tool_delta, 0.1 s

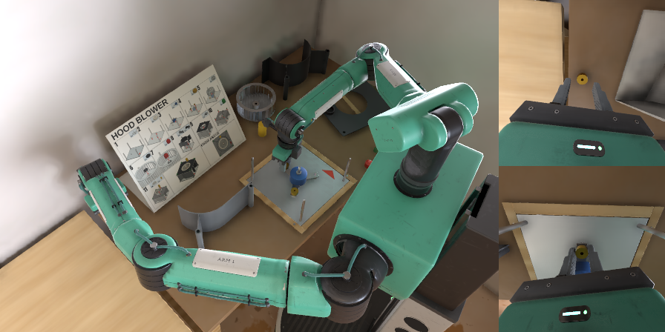R 120 1240 888, 0 100 0, 56 1 83, 24. L -417 1227 697, 0 100 0, 78 0 63, 44. Base. Camera 1277, 0 81 58, 100 0 0

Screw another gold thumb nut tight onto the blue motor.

R500500500500500554476 L500500500 B500500500
